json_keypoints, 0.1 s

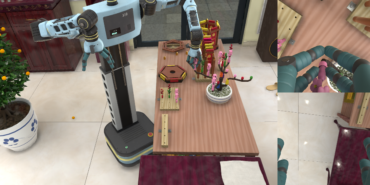R 454 -287 570, 0 0 -100, 47 88 0, 112, tips 19 -66 131, 19 66 131, -19 66 131, -19 -66 131. L 331 403 210, 0 -5 -100, 3 100 -5, 0, tips 18 7 131, 19 -6 130, -19 -14 131, -19 9 130. Base. Camera 1416 -566 1197, -69 34 -64, 51 86 -9
{"right": {"points": [454.1, -287.6, 689.5, 422.7, -345.5, 569.5, 485.2, -229.5, 569.5], "thumb": [18.6, -65.9, 131.1], "index": [18.6, 65.7, 131.2], "middle": [-18.6, 65.7, 131.2], "ring": [-18.6, -65.7, 131.2]}, "left": {"points": [331.0, 408.4, 330.3, 331.7, 412.8, 209.9, 331.1, 392.9, 210.9], "thumb": [18.4, 7.4, 130.6], "index": [18.6, -5.7, 130.3], "middle": [-18.6, -13.8, 130.9], "ring": [-18.6, 9.2, 130.3]}, "base": [0.0, 0.0, 0.000]}

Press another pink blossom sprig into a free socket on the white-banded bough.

{"right": {"points": [455.3, -286.9, 689.4, 423.7, -344.8, 569.4, 486.2, -228.8, 569.4]}, "left": {"points": [331.3, 408.2, 332.8, 331.3, 412.6, 212.5, 330.7, 392.6, 213.4], "thumb": [18.4, 5.3, 129.9], "index": [18.6, -2.3, 128.7], "middle": [-18.6, -8.3, 128.8], "ring": [-18.6, 4.4, 128.9]}}
